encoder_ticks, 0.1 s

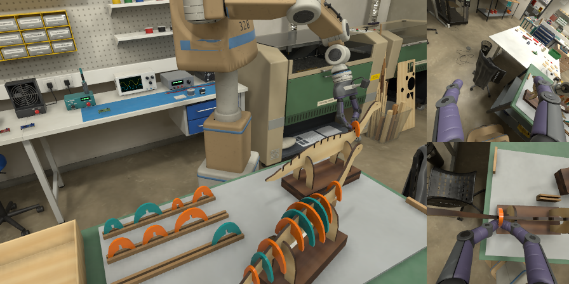R joints 92 -9 -129 63 -69 -5 -63, 495 -168 183, 31 -33 -89, -67 -74 4, 0, tips 0 -5 144, 0 11 145. L joints 39 78 -19 143 -60 -21 -123, 425 294 437, 78 -35 -52, -12 -90 43, 126, tips 0 75 146, 0 -74 147. Torso joints 738. Base. Camera 381 -1117 619, -33 81 -49, 94 35 -6
3091,1948,575,2769,1266,1996,1335,0,0,-5,144,0,11,145,2491,2932,1831,3670,1369,1806,647,126,0,75,146,0,-74,147,738,0,0,2048

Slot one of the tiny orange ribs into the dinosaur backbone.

3066,1954,603,2746,1251,1968,1311,0,0,16,132,0,-21,125,2488,2932,1831,3669,1372,1805,645,126,0,75,146,0,-74,147,738,0,0,2048
